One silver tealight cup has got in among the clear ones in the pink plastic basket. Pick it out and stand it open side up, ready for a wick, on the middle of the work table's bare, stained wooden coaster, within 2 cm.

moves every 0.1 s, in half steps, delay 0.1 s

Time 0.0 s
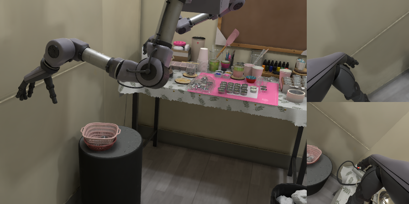C522 R515619718500600500406500534096t515488623i526605624m505606625r484606622l460602603e613540704 L408619538500600500594500466096t515512623i526395624m505394625r484394622l460398603e509582509

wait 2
Rr501490501l500498501
Rr504458494l505476507
Rr505436467l511447495
Rr504448447l512439467
Rr501476456l508460453
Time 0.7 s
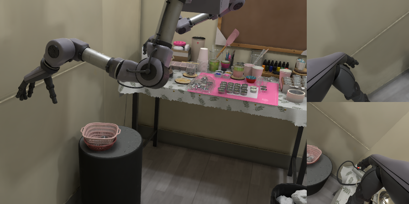C522 R515619718500600500406500534096t515488623i526605624m505606625r488564615l466576610e613540704 L408619538500600500594500466096t515512623i526395624m505394625r484394622l460398603e509582509

Rr500496478l502488465
Rr500499493l499501484
Rr500500495l500501494
Rl500500496 B500503506
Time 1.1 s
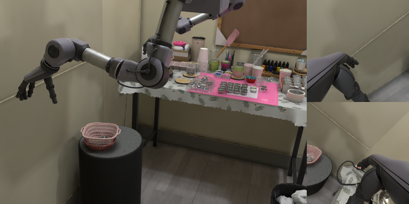C522 R515619718500600500406500534096t515488623i526605624m505606625r489539570l473537564e613540704 L408619538500600500594500466096t515512623i526395624m505394625r484394622l460398603e509582509

B500511521
B501521539
B501528551
B501530554
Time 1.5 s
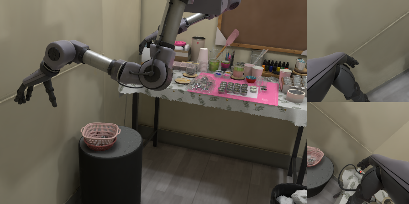C522 R506619712500600500404500529096t515488623i526605624m505606625r489540567l473537560e605540704 L410620526500600500596500472096t515512623i526395624m505394625r484394622l460398603e512582503

B500524543
B500515527
hold
hold
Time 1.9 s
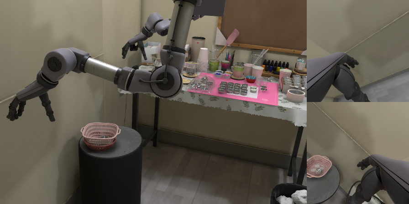C522 R487620694500600500401500516096t515488623i526605624m505606625r489540567l473537560e586540699 L416619496500600500599500484096t515512623i526395624m505394625r484394622l460398603e520582488

hold
hold
hold
hold
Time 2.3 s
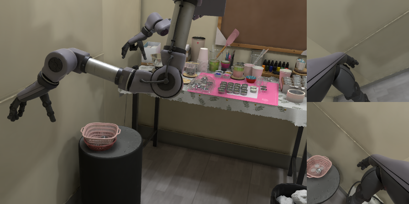C522 R487619695500600500401500516096t515488623i526605624m505606625r489540567l473537560e587540699 L415619498500600500599500484096t515512623i526395624m505394625r484394622l460398603e519582488

hold
R500504500e500504500 L500504500
R500514500e500514500 L500514500e500514500
R500528500e500528500 L500530500e500530500
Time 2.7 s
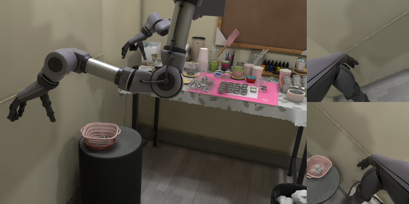C522 R487620695500600500401500516096t515488623i526605624m505606625r489540567l473537560e587541699 L415620498500600500599500484096t515512623i526395624m505394625r484394622l460398603e519584488

R500542500e502550494 L500542500e500540500
R500554500e507570480 L500554500e502546504
R500550498e504562486 L500548500e502542502
R500544498e500546496 L500542500e500542500
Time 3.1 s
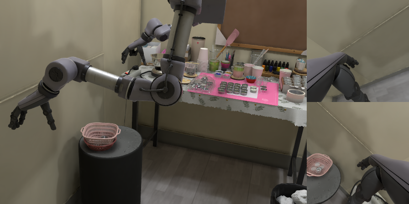C522 R487630695500600500401500516096t515488623i526605624m505606625r489540567l473537560e588553697 L415630498500600500599500484096t515512623i526395624m505394625r484394622l460398603e520592489

R498540502e500542502 L500540500e500542498
R498540502e498540502 L500540500e500542498
R500542500e500542500 L500542500e500542500
R500542498e500544498 L500542500e500542500
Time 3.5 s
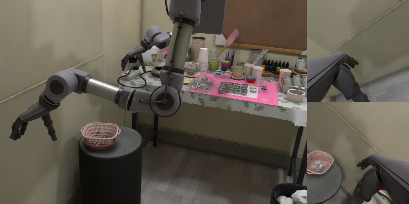C522 R487637695500600500401500516096t515488623i526605624m505606625r489540567l473537560e587560697 L415637498500600500599500484096t515512623i526395624m505394625r484394622l460398603e520599489

R500542500e500540502 L500542500e500542500
R500532500e496524514 L500532500e500540496
R500522500e493506522 L500522500e498534496
R500508500 L500508500
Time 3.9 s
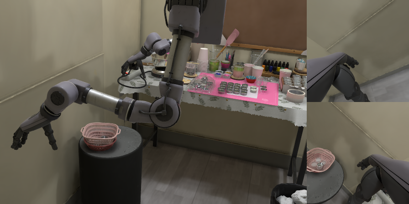C522 R487646695500600500401500516096t515488623i526605624m505606625r489540567l473537560e587568699 L415646498500600500599500484096t515512623i526395624m505394625r484394622l460398603e519610488

hold
hold
hold
hold
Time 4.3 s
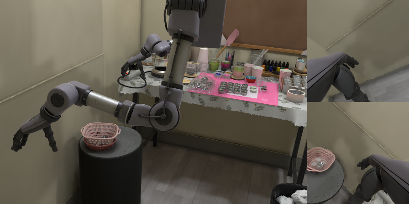C522 R487647695500600500401500516096t515488623i526605624m505606625r489540567l473537560e586567699 L415647498500600500599500484096t515512623i526395624m505394625r484394622l460398603e519610488

R494510494500502500500t500503501i500498501m500497500
R486520486500504500500t500506501i499494501m500494500
R477538467500506500500t500509501i499491501m500491500
R469550457500506500500t500510501i499490500m500489500
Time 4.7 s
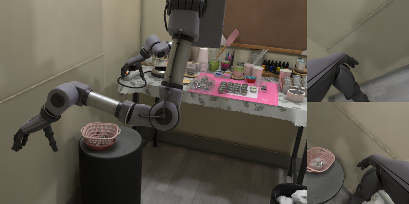C522 R485650693500600500402500518094t515492624i525601626m505602625r489540567l473537560e588583687 L416647498500600500599500484096t515512623i526395624m505394625r484394622l460398603e519610488

R460562447500508500500t500510500i499490500m500489500
R456568443502510500500t500511500i499490500m500489500
R454572440500512500500t500511500i499490500m500489500
R454572438500512500500t500511500i499489500m500489500
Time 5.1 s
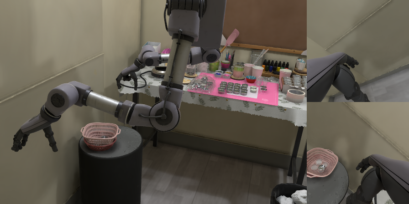C522 R477663682500600500403500524068t515505624i524588626m505589625r489540567l473537560e578608657 L415647498500600500599500484096t515512623i526395624m505394625r484394622l460398603e519610488

R454572440502512500500t500504500i500499500m500499500r500500499
R454572440502512500500t500513499i500495500m500495499r500500498l500501498
R454572440500512500500t500499500i500498500m500498500r500500499l500501500
R454572440500512500500t500502500i500496500m500496500
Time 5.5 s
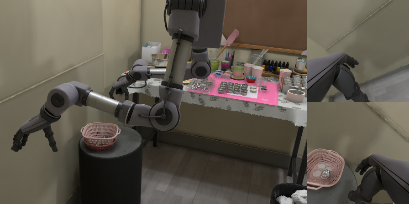C522 R468677670500600500405500532055t515513624i524582626m505583625r489540566l473538559e567615639 L415647498500600500599500484096t515512623i526395624m505394625r484394622l460398603e519610488

R454572440500512500500t500508499i500495499m500495499l500499500
R456572439500512502500t500501500i500499500m500499500r500500501l500499500
R460564445500512502500
R465554455502512500500
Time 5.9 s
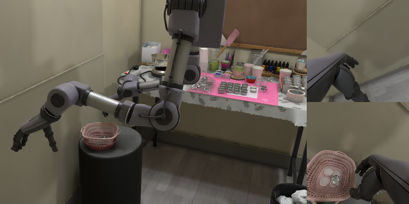C522 R458694656500600500409500541043t515519624i523577625m505577625r489540566l473537559e550617623 L415647498500600500599500484096t515512623i526395624m505394625r484394622l460398603e519610488

R473540465502510500500
R483526477500506502500
R494514490
hold
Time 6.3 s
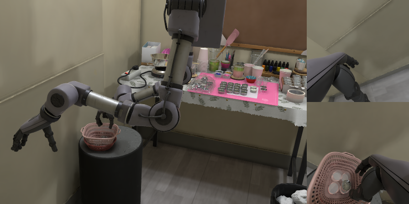C522 R453701649500600500411500546048t515516624i523578626m505578625r489540566l473537559e544616620 L415647498500600500599500484096t515512623i526395624m505394625r484394622l460398603e519610488

R500500500
hold
R500502500
R500512502500502500500
R498528504
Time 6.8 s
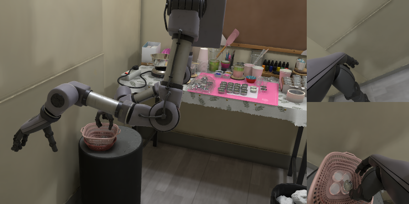C522 R453702649500600500411500547048t515516624i523578626m505578625r489540566l473537559e544616620 L415647498500600500599500484096t515512623i526395624m505394625r484394622l460398603e519610488

R496546504
R494558506
R496556504
R498544502
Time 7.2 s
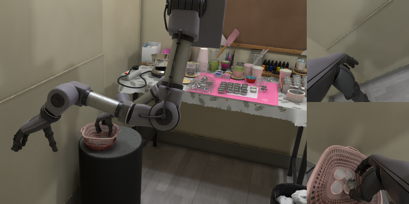C522 R452713650500600501412500547048t515516624i523578626m505578625r489540566l473537559e537616624 L415647498500600500599500484096t515512623i526395624m505394625r484394622l460398603e519610488

R500534500
R500528498
R500514500
hold
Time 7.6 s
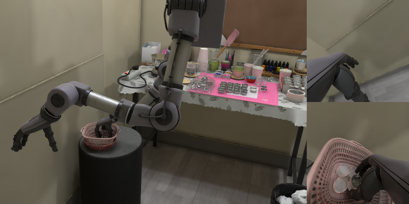C522 R451719650500600501412500547048t515516624i523578626m505578625r489540566l473537559e529615631 L415647498500600500599500484096t515512623i526395624m505394625r484394622l460398603e519610488

hold
Rt500501500i500498500m500499500
R500500500t500505500i499494500m500495500
Rm500492500
Ri499494500m500495500
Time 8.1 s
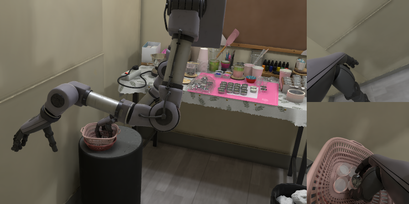C522 R451719650500600500412500547042t515518624i523575626m505576625r489540566l473537559e529615631 L415647498500600500599500484096t515512623i526395624m505394625r484394622l460398603e519610488

Rt500504500i500495500m500495500
Rt500504500m500496500
Rt500504500m500497500
Rt500503499i500497499m500500499
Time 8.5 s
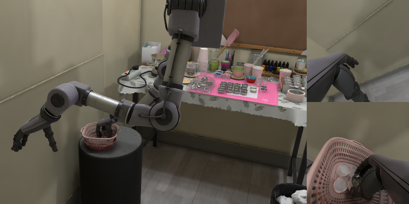C522 R452719650500600500412500547034t515521625i523570626m505570625r489540566l473537559e529615631 L415647498500600500599500484096t515512623i526395624m505394625r484394622l460398603e519610488

Rt500507499i500495499m500498499r500500498l500501499
Rt501511497i499493498m500496498r500500497l500500497
Rt501511498m500496499
Rt501511498i499493499m500495499r500500497l500500498
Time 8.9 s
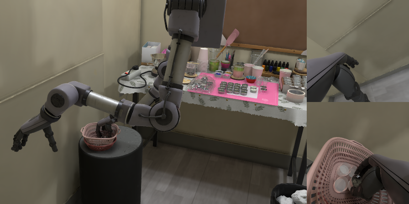C522 R452719650500600500412500547032t515522624i522569625m505569625r489540564l473538558e529615631 L415647498500600500599500484096t515512623i526395624m505394625r484394622l460398603e519610488

Rr500500497l500500498
Rl500500498
Rr500500497l500500498
R500498500
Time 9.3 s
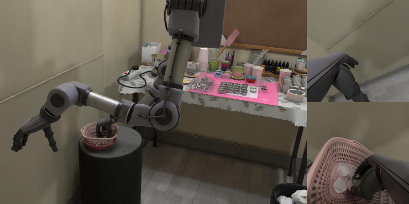C522 R452719650500600500412500547031t515523624i522569626m505569625r489540561l473537555e529615631 L415647498500600500599500484096t515512623i526395624m505394625r484394622l460398603e519610488

R498486500r500501497l500501498
R498470500
R500452500
R504436500t501510498m500497499r500501498l500501498
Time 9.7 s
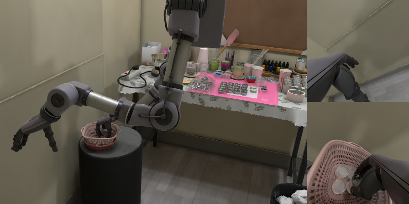C522 R451716650499600500412500547031t515523624i522568626m505569625r488541558l473538553e532615628 L415647498500600500599500484096t515512623i526395624m505394625r484394622l460398603e519610488

R508414502502502498500
R514400508r500501499l500501499
R531402521500502498500r500501499l500501499
R551410534500504498500
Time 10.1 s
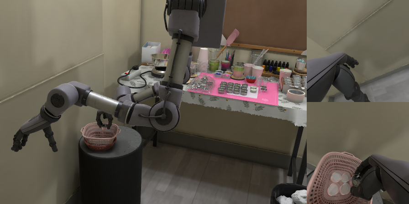C522 R453699650500600500412500548031t515523624i522568626m505569625r488542556l472539551e545616621 L415647498500600500599500484096t515512623i526395624m505394625r484394622l460398603e519610488

R567416544500506500500
R571424546502508500500
R572426548502508498500
R572424548500508498500
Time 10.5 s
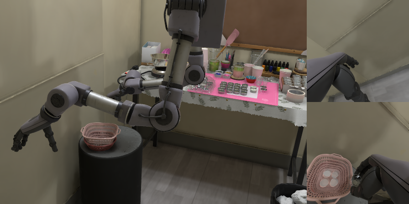C522 R465681658499600500414500551031t515523624i522568626m505569625r488543555l472540550e562616622 L416647498500600500599500484096t515512623i526395624m505394625r484394622l460398603e519610488

R570424550500506498500
R572424550500506498500
R572424550500508500500
R570428548500508500500
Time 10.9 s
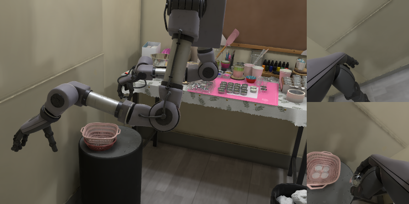C522 R480665669500600500417500555031t515523624i522569626m505569625r488543555l472540550e578612632 L415647498500600500599500484096t515512623i526395624m505394625r484394622l460398603e519610488

R565432544502506498500
R557440538502506498500
R543454527
R527470519500502500500
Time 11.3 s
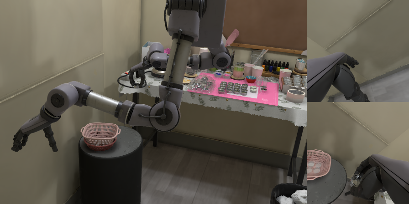C522 R494651678500600500419500559031t515523624i522569626m505569625r488543555l472540550e595601652 L415647498500600500599500484096t515512623i526395624m505394625r484394622l460398603e519610488

R514486508
R504496502
hold
hold
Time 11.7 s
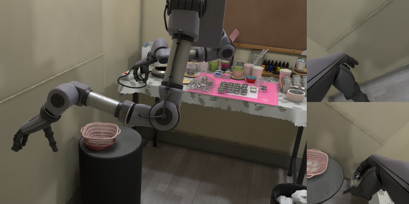C522 R497647680500600500420500560031t515523624i522569626m505569625r488543555l472540550e599594662 L415647498500600500599500484096t515512623i526395624m505394625r484394622l460398603e519610488

B500499499
B498494496
B495484491
B491472485
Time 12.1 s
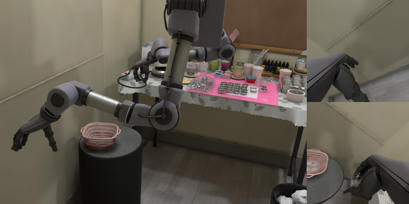C522 R499647682500600500420500560031t515523624i522569626m505569625r488543555l472540550e601594664 L415647500500600500599500483096t515512623i526395624m505394625r484394622l460398603e520610491

B487460478
B484451473
B481444469
B479440466
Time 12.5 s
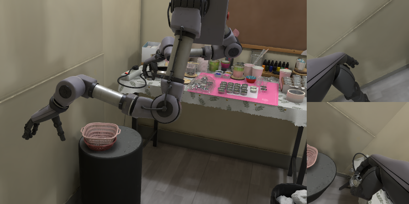C522 R512647698500600500424500565031t515523624i522569626m505569625r488543555l472540550e613594673 L419647521500600500598500478096t515512623i526395624m505394625r484394622l460398603e522610505

B478437464
B479437464
B480440467
B481444469
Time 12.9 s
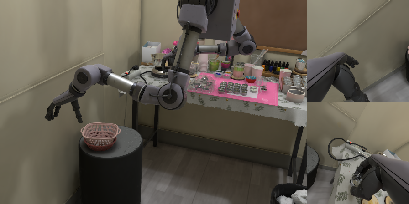C522 R543647730500600500432500573031t515523624i522569626m505569625r488543555l472540550e642594695 L429647565500600500594500467096t515512623i526395624m505394625r484394622l460398603e531610540

B483451472
B486459476
Rt502510498 B490470483
B494481489
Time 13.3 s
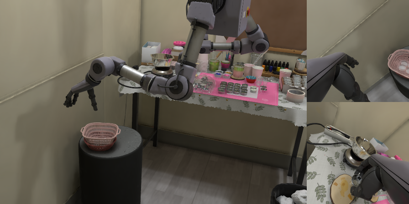C522 R565647749500600501438500578031t515523624i522569626m505569625r488543555l472540550e660594705 L439647593500600500591500459096t515512623i526395624m505394625r484394622l460398603e537610558

B498492495
hold
hold
hold
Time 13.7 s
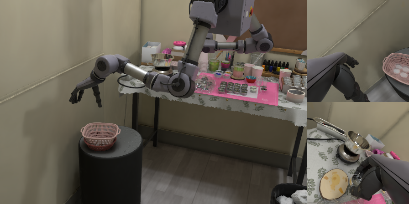C522 R568647751500600500439500579031t516523624i522569626m505569625r488543555l472540550e661594706 L440647597500600500591500458096t515512623i526395624m505394625r484394622l460398603e538610560

hold
hold
hold
hold
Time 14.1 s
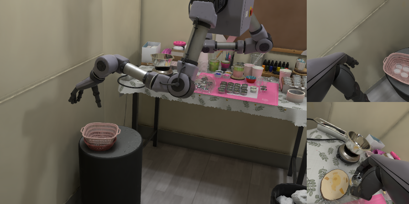C522 R568647751500600500439500579031t516523624i522569626m505569625r488543555l472540550e661594706 L440647597500600500591500458096t515512623i526395624m505394625r484394622l460398603e538610560

R490506492
R481512483
R469526473
R465538469
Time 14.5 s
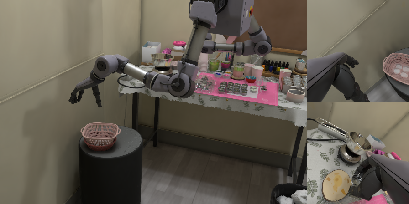C522 R566648749500600500439500579031t516523624i522569626m505569625r488543555l472540550e655601696 L441647597500600500591500458096t515512623i526395624m505394625r484394622l460398603e538610560

R473546477
R486550488
R498544498
R500536500
